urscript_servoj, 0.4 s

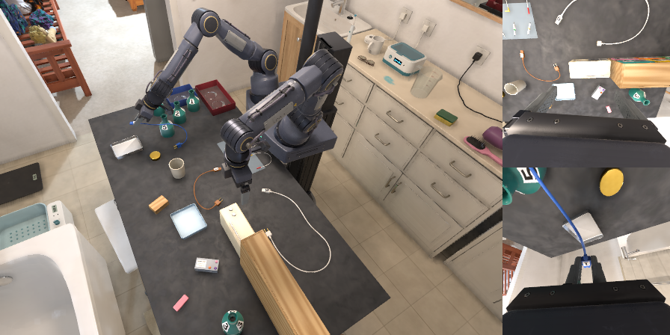R joints -15 53 -9 81 -69 28 79, 688 -160 172, 61 -17 -77, 27 96 0, 17. L joints 18 15 -3 81 -18 78 -18, 435 431 330, 0 0 -100, 0 100 0, 110. Torso joints 572. Base. Camera 629 930 1093, -27 -56 -78, -92 39 4
servoj([-0.2665, 0.9200, -0.1598, 1.4089, -1.2089, 0.4854, 1.3758]) # right
rq_move(215) # right
servoj([0.3094, 0.2572, -0.0524, 1.4143, -0.3203, 1.3535, -0.3083]) # left
rq_move(0) # left
set_torso([0.572])
set_base([0.000, 0.000, 0.0000])

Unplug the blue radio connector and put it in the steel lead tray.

servoj([-0.0371, 1.1921, 0.0569, 0.9627, -0.9864, 0.6265, 0.9366]) # right
rq_move(255) # right
servoj([0.3095, 0.2566, -0.0525, 1.4145, -0.3202, 1.3544, -0.3086]) # left
